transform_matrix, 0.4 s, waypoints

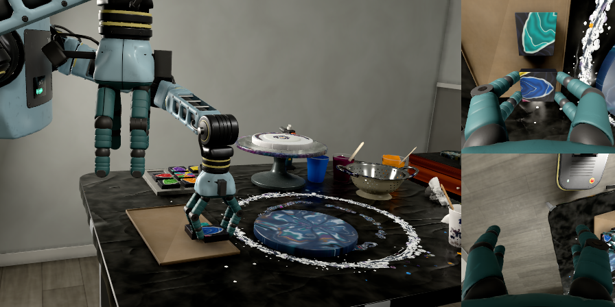R 319 -429 308, 0 0 -100, 0 100 0, 112, tips 19 -66 131, 19 66 131, -19 66 131, -19 -66 131. L 477 -44 46, 0 0 -100, 97 25 0, 51, tips 19 34 130, 19 -34 131, -19 -33 131, -19 34 131. Base. Camera 365 -987 440, 15 96 -23, 99 -14 6
right matrix: -1.000 0.000 -0.002 0.319 0.000 1.000 0.003 -0.429 0.002 0.003 -1.000 0.308; gripper: 0.112; thumb: 0.019 -0.066 0.131; index: 0.019 0.066 0.131; middle: -0.019 0.066 0.131; ring: -0.019 -0.066 0.131
left matrix: -0.252 0.968 -0.005 0.477 0.968 0.252 0.001 -0.044 0.002 -0.004 -1.000 0.046; gripper: 0.051; thumb: 0.019 0.034 0.130; index: 0.019 -0.034 0.131; middle: -0.019 -0.033 0.131; ring: -0.019 0.034 0.131
base: 0.000 0.000 0.000

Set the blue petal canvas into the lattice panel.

right matrix: -1.000 0.000 -0.001 0.319 0.000 1.000 0.001 -0.430 0.001 0.001 -1.000 0.308
left matrix: -0.252 0.968 -0.007 0.481 0.968 0.252 0.001 0.028 0.003 -0.006 -1.000 0.071; gripper: 0.036; thumb: 0.019 0.026 0.129; index: 0.019 -0.021 0.129; middle: -0.019 -0.020 0.129; ring: -0.019 0.021 0.129
